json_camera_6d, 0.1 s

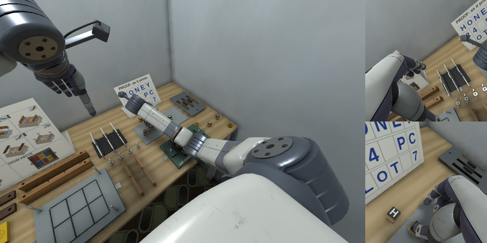R -205 -36 813, -25 56 79, 49 -63 60, 22, tips 15 21 124, 15 73 125, 6 44 74, -10 41 66, -22 39 59. L -270 -59 388, 0 68 74, 65 56 -51, 96, tips 15 12 123, 21 -106 124, 4 -106 125, -13 -107 122, -28 -104 102. Camera 1490, 0 -68 -74
{"right": {"position": [-0.205, -0.036, 0.813], "rotation": [-0.833, -0.541, 0.117, 0.494, -0.629, 0.601], "gripper": 0.022, "thumb": [0.015, 0.021, 0.124], "index": [0.015, 0.073, 0.125], "middle": [0.006, 0.044, 0.074], "ring": [-0.010, 0.041, 0.066], "little": [-0.022, 0.039, 0.059]}, "left": {"position": [-0.270, -0.059, 0.388], "rotation": [0.759, -0.479, 0.441, 0.651, 0.560, -0.512], "gripper": 0.096, "thumb": [0.015, 0.012, 0.123], "index": [0.021, -0.106, 0.124], "middle": [0.004, -0.106, 0.125], "ring": [-0.013, -0.107, 0.122], "little": [-0.028, -0.104, 0.102]}}

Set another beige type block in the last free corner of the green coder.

{"right": {"position": [-0.244, -0.039, 0.830], "rotation": [-0.718, -0.658, 0.228, 0.664, -0.548, 0.509], "gripper": 0.022, "thumb": [0.015, 0.022, 0.124], "index": [0.015, 0.073, 0.126], "middle": [0.006, 0.044, 0.074], "ring": [-0.010, 0.041, 0.066], "little": [-0.021, 0.039, 0.060]}, "left": {"position": [-0.269, -0.059, 0.388], "rotation": [0.759, -0.480, 0.440, 0.651, 0.560, -0.513], "gripper": 0.096, "thumb": [0.015, 0.012, 0.123], "index": [0.021, -0.106, 0.124], "middle": [0.004, -0.106, 0.125], "ring": [-0.013, -0.107, 0.122], "little": [-0.028, -0.104, 0.102]}}
